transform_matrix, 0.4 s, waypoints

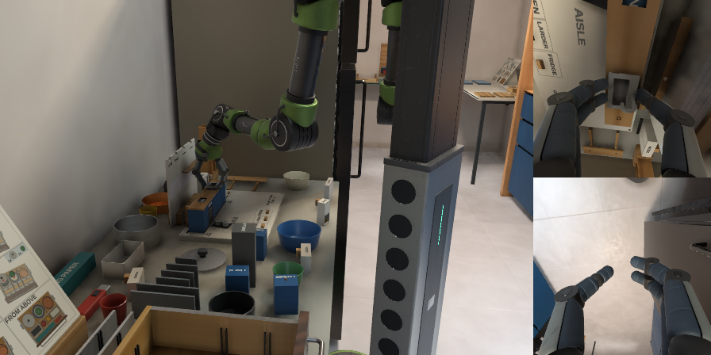R 172 -618 150, 0 0 -100, 88 48 0, 23, tips 0 -21 146, 12 20 147, -12 20 147. L 546 132 115, -4 -4 -100, 86 51 -5, 36, tips 0 27 146, 12 -26 147, -12 -27 147. Base. Camera -543 1169 640, 60 -73 -32, -77 -63 0
right matrix: -0.482 0.876 -0.003 0.172 0.876 0.482 0.001 -0.618 0.002 -0.002 -1.000 0.150; gripper: 0.023; thumb: 0.000 -0.021 0.146; index: 0.012 0.020 0.147; middle: -0.012 0.020 0.147
left matrix: -0.511 0.859 -0.035 0.546 0.859 0.510 -0.037 0.132 -0.013 -0.049 -0.999 0.115; gripper: 0.036; thumb: 0.000 0.027 0.146; index: 0.012 -0.026 0.147; middle: -0.012 -0.027 0.147
base: 0.000 0.000 0.000

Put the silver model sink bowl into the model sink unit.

right gripper: 0.024
left matrix: -0.511 0.859 -0.036 0.546 0.859 0.510 -0.037 0.132 -0.013 -0.050 -0.999 0.114; gripper: 0.045; thumb: 0.000 0.031 0.146; index: 0.012 -0.031 0.147; middle: -0.012 -0.031 0.147
